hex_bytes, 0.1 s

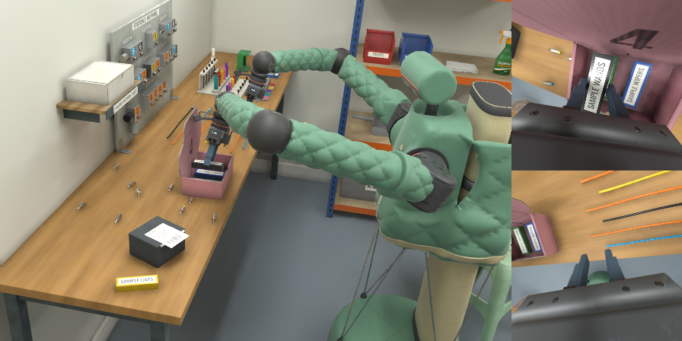R 11 830 2061, -28 95 -13, 12 17 98, 30. L -107 889 1740, -26 91 -31, 15 36 92, 37. Base. Camera 990, 3 46 89, 100 -6 0

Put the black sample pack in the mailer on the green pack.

800800800800800800B998058048048098007EBB08800800800
